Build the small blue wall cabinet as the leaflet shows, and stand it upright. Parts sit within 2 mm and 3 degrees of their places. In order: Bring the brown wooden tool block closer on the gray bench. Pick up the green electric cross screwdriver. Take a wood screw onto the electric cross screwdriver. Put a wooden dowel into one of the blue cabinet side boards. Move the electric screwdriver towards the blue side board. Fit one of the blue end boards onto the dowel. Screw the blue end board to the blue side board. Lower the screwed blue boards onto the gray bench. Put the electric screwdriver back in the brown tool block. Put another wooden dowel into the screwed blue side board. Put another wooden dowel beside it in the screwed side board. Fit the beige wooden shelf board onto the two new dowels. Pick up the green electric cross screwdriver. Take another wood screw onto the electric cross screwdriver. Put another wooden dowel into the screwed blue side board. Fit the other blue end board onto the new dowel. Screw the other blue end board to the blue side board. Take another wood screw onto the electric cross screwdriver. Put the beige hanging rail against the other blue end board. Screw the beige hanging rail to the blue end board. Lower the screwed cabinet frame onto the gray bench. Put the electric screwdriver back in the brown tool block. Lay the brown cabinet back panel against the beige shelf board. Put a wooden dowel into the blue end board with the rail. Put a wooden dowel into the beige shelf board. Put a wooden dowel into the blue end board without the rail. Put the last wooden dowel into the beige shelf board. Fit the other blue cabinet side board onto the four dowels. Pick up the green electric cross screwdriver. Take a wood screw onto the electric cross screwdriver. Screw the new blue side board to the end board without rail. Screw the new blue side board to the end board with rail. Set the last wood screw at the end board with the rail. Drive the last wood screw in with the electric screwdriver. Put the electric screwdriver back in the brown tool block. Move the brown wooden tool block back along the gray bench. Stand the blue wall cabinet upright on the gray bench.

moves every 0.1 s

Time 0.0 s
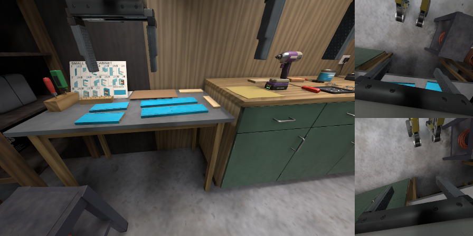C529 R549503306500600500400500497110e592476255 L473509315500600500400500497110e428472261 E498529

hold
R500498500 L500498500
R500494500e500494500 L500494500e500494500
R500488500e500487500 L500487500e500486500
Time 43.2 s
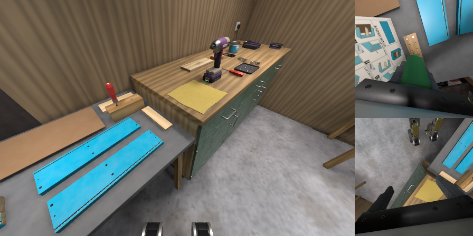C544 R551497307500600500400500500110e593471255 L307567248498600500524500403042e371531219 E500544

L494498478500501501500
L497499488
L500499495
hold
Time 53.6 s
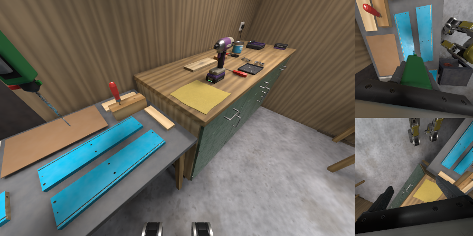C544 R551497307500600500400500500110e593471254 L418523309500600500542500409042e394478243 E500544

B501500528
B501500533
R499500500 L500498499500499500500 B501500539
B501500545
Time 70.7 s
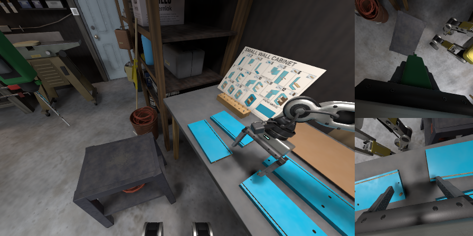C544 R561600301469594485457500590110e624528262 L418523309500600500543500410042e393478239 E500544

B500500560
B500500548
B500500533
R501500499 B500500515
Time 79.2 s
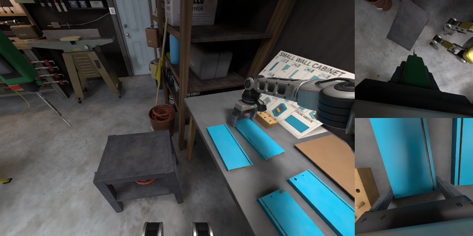C544 R585616358505598483406500467105e588538299 L418523310500600500543500410042e394478242 E500544

R500500500500500500490
R500500500500500500490
hold
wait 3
R500492499504500501500
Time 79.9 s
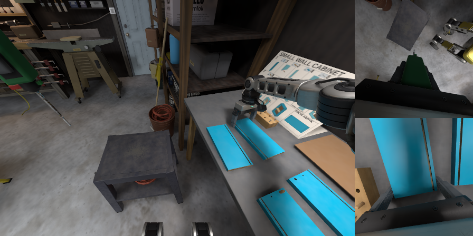C544 R585616358505598483406500467105e588538299 L418523310500600500543500410042e394478242 E500544

R501483498510500503500
R503472496516500506500
R503465494519500507500
R504460490522500508500e549477452
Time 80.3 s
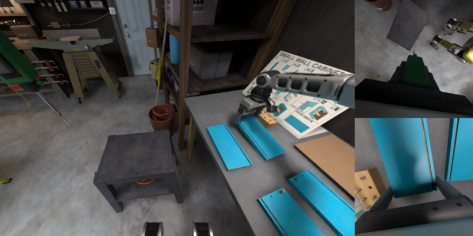C544 R586605356499600504406500467105e606529288 L418523310500600500543500410042e394478242 E500544

R505458486524500509500e546483445
R506460481524500509500
R507462478523500509500
R508465475523500508500
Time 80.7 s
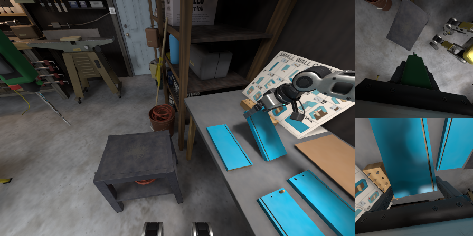C544 R588588349486591540405500467105e624525262 L418523310500600500543500410042e394478242 E500544

R509466472524500508500
R509468470523500508500
R510467471521500508500
R507458480514500505500
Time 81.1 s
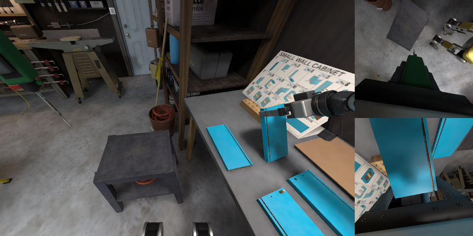C544 R592574337477569568405500468105e630534232 L418523310500600500543500410042e394478242 E500544

R504446490507499503500
R501439497502499501500
R500436499
R499433500
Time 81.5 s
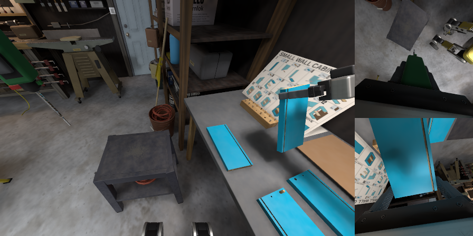C544 R593549334475564572406500467105e630534229 L418523310500600500543500410042e394478242 E500544

R500433501
R499444501
R499458501
R499475501
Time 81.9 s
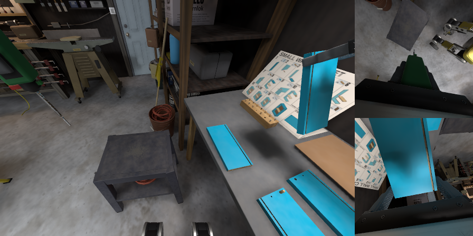C544 R593526334475565572406500467105e630528237 L418523310500600500543500410042e394478242 E500544

hold
hold
hold
hold
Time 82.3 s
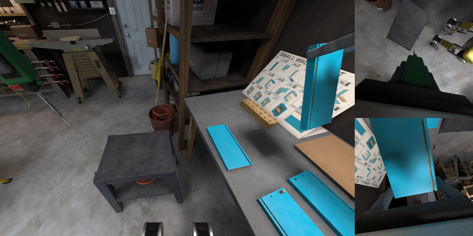C544 R593524334475564572406500467105e630528238 L418523310500600500543500410042e394478242 E500544

B500500497
B499500492
B498500485
B498500478
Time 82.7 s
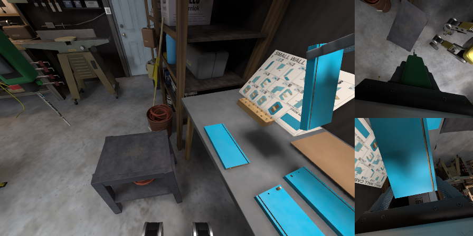C544 R593524334475564572406500467105e630528240 L418523310500600500543500410042e394478241 E500544

R501499499 B497500471
L501499500 B497500464
R501499498 L501499500 B496500458
B495500453
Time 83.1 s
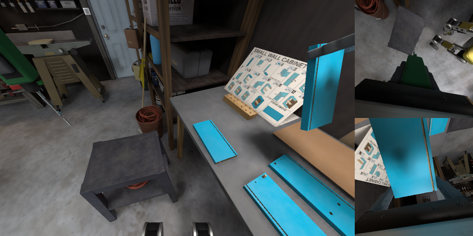C544 R593524334475564572406500467105e630528238 L418524310500600500543500410042e394478242 E500544

B494500447
B494501441
B494501436
L500499500 B494500432
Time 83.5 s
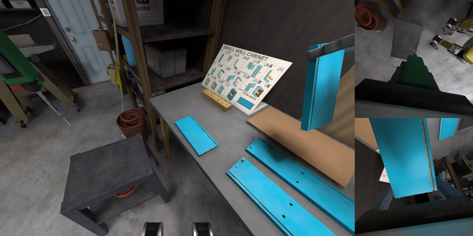C544 R593524334475564572406500467105e629528242 L418524310500600500543500410042e393477240 E500544

R501499499 B493500428
B492501425
R501499499500501500500 B492501422
L500499500 B492500419
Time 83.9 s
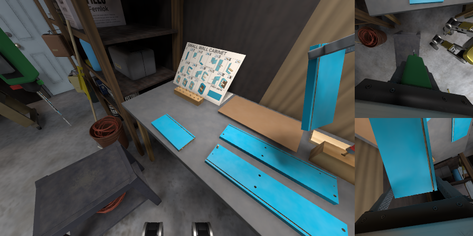C544 R594523334475564572405500467105e630528238 L418523310499600500543500410042e394477242 E500544

R500500500 B492500417
B492501415
B492501414
B491501414
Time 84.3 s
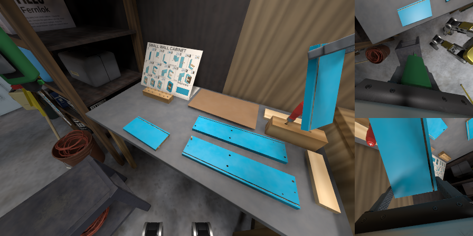C544 R594524334475564572405500468105e629528243 L418524310499600500543500410042e394477240 E500544

B491501415
B492501416
B492500417
B492500419
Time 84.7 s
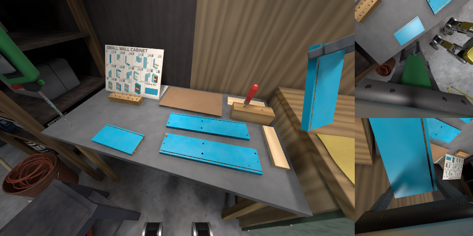C544 R594524334475564572405500468105e629528242 L418524310499600500543500410042e393477240 E500544

B492500421
B493501424
B493501428
B493501432
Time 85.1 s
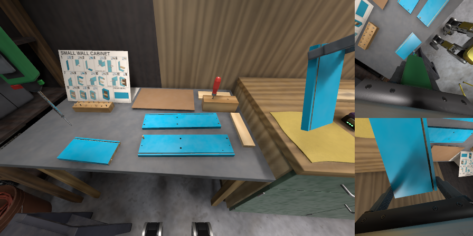C544 R594524334475564572405500468105e629528242 L418524310499600500543500410042e394477240 E500544

B493500436
B494500441
L500499499 B495500447
L499499499 B496500452
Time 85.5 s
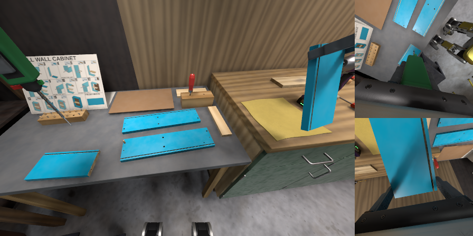C544 R594524334475564572405500468105e629528241 L418524310499600500543500410042e394477241 E500544

R499499500 B496500458
B496500464
R499500500 B497500471
B498500478
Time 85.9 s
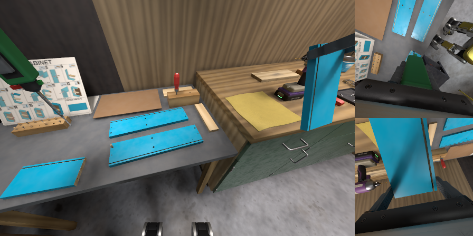C544 R593524334475564572405500468105e630528239 L418523310499600500543500410042e394477242 E500544

B499500485
R499499501 L499499499 B499500492
hold
hold
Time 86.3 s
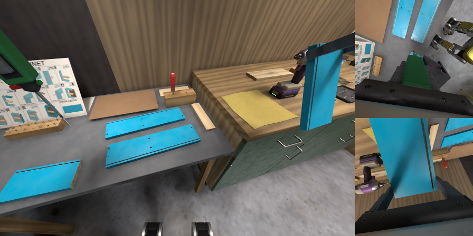C544 R593524334475564572405500468105e630528239 L418523310500600500543500410042e394478242 E500544

R500499499500499500500
hold
hold
R500500500
hold
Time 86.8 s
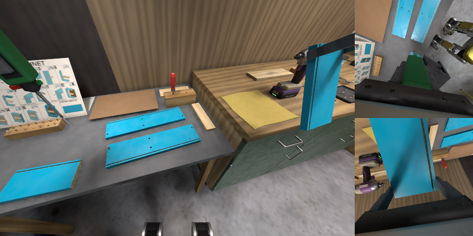C544 R593524334474564572406500467105e630528238 L418523310500600500543500410042e394478242 E500544

hold
hold
R487499501
R471498503500499500500
R452497503501496500500
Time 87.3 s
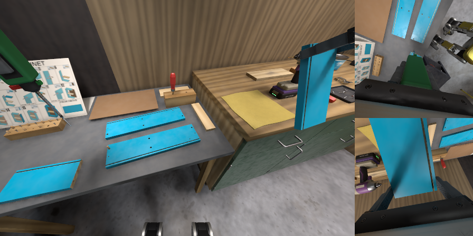C544 R587523335474564572406499466105e629526241 L418523310499600500543500410042e394478242 E500544

R439496501503492501500
R432496498505484502500
R430497496506476504500
R430499494507474505500e494491519
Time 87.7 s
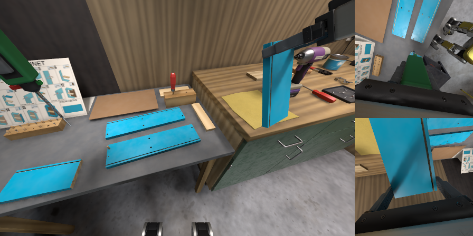C544 R560522335456558569415499447105e628523250 L418524310500600500543500410042e394478242 E500544

R431500492507475505500
R431501491506476505500
R431504490505477505500
R432505490504478506500
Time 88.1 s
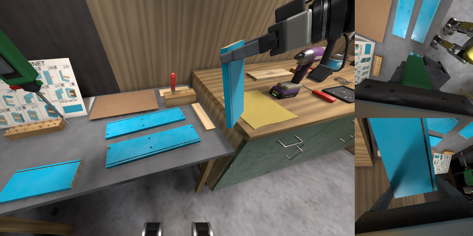C544 R534523332433550556436500423105e623520262 L418524310499600500543500410042e394478242 E500544

R433506489504478506500e480496538
R434508489504479506500
R434511488503480506500
R435513488502481506500
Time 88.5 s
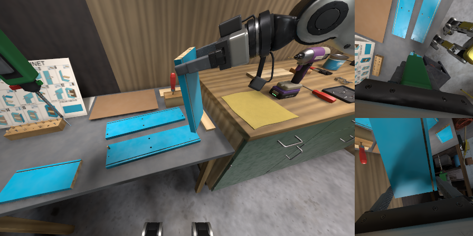C544 R501527326413539531466500406105e613520279 L418524310499600500543500410042e394478242 E500544

R436514488502481506500e462514542
R437516488502482506500e456519540
R438519487501482506500e451527537
R439521487500482506500
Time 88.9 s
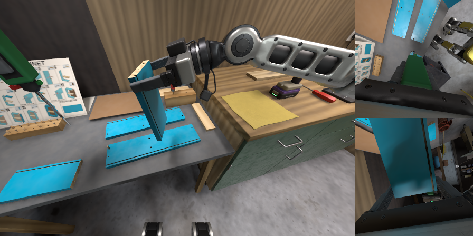C544 R477533321406532510490500401105e594528296 L418523310499600500543500410042e394478242 E500544

R440523487500483506500
R442525487500484506500
R443527487500484506500e439545509
R444529488499484506500e436540502
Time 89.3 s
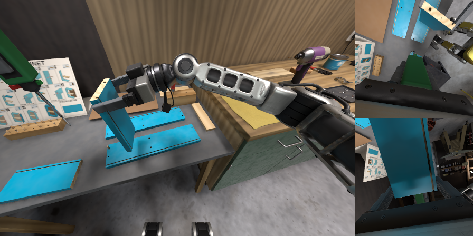C544 R452543315404524485515500401105e569547304 L418523310499600500543500410042e394477242 E500544

R447530488499486505500
R457527490499491503500
R469520494500496502500
R485511498
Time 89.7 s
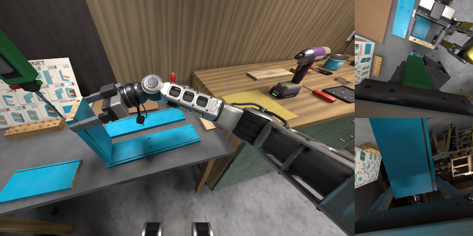C544 R430556310407517468533500406105e547558302 L418523310500600500543500410042e394478242 E500544

R496503499
R500500500
hold
hold
hold
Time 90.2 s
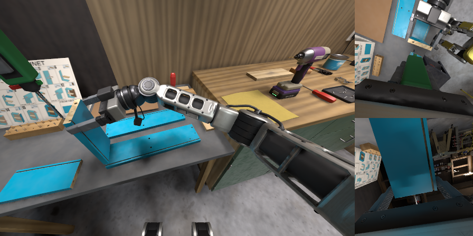C544 R429557310407517468533500405105e546559301 L418523310500600500543500410042e394478242 E500544

hold
R500500500500500501500
R499500500
R499500500499500501500
R500500500
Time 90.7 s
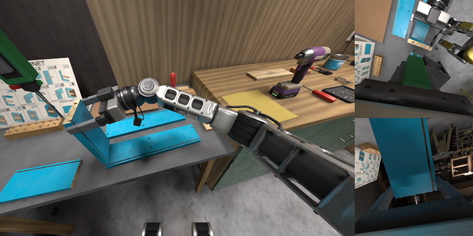C544 R428557310407516468533500406105e545559301 L418523310500600500543500410042e394478242 E500544

R501501500500500501500
R501502500
R500504500
R500505500
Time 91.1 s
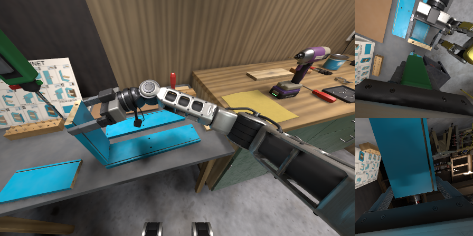C544 R428558310407516468533500405105e545561300 L418523310500600500543500410042e394478242 E500544

R500504500
R500503500
R500503500
hold
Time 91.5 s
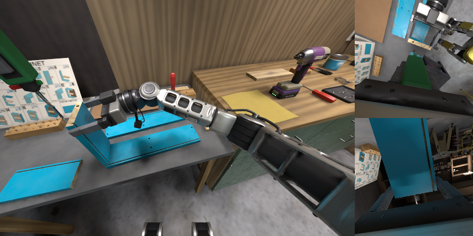C544 R428559310407516468533501406105e545561300 L418523310500600500543500410042e394478242 E500544

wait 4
R500506500
R500510500
R500515500
R500519500e500507497
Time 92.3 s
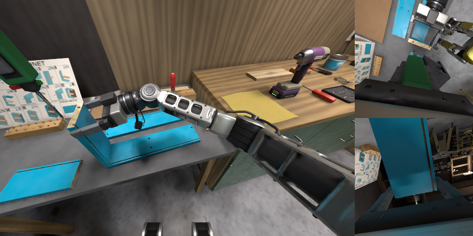C544 R428561311407515468533501406105e545563300 L418523310499600500543500410042e394478242 E500544

R499522500
R500524501
R500525501
R500525501
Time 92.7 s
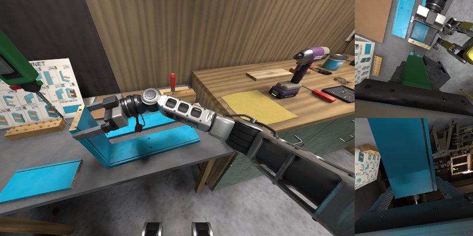C544 R428563311406513468533501406105e544565299 L418523310499600500543501410042e393478243 E500544

R500525501
hold
R500524501
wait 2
R500525501
